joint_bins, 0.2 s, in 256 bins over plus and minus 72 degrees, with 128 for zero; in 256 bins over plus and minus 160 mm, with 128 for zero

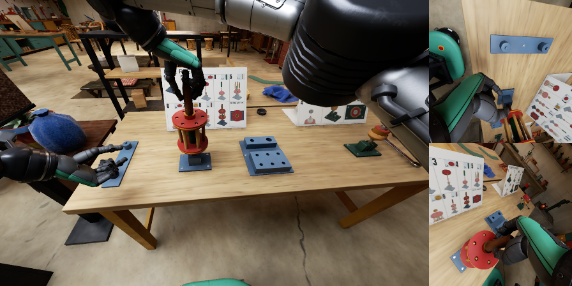R joints 127 -10 -102 52 89 -116 119, 556 33 1076, -1 0 -100, 37 -93 0, 20, tips 15 30 124, 24 65 125, 6 65 125, -10 43 56, -22 42 51. L joints 52 98 -53 130 -76 34 -23, 478 240 933, 68 -72 -14, 9 -11 99, 18, tips 15 -24 125, 15 -70 126, 6 -43 74, -10 -40 66, -22 -39 59. Torso joints 196. Base. Head -5 32. Camera 170 -8 1248, 73 -7 -68, -9 -100 2

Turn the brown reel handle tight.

130 140 131 149 122 140 113 60 128 126 128 128 130 128 128 130 128 128 128 128 128 128 128 128 128 128 128 128 128 129 47 128 128 128 128 128 128 128 128 128 128 128 128 128 128 128 128 128 128 128 128 128
